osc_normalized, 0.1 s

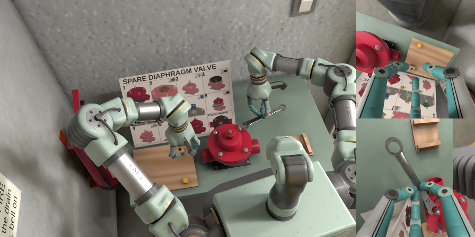R 506 -201 126, -31 -1 -95, -60 78 18, 4, tips 0 -4 145, 16 9 147, -6 3 146. L 405 142 217, 0 0 -100, -63 77 0, 34, tips 0 25 147, 22 -12 146, -21 -12 147. Camera -220 238 1307, 57 -9 -82, -29 -95 -10

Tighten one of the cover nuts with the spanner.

[-0.039, -0.004, 0.002, 0.000, 0.000, -0.084, 0.44, 0.000, 0.000, 0.000, 0.000, 0.000, 0.000, 0.000, 0.000, 0.000, 0.000, 0.000, 0.000, 0.000, 0.000, 0.000, 0.52, 0.000, 0.000, 0.000, 0.000, 0.000, 0.000, 0.000, 0.000, 0.000]
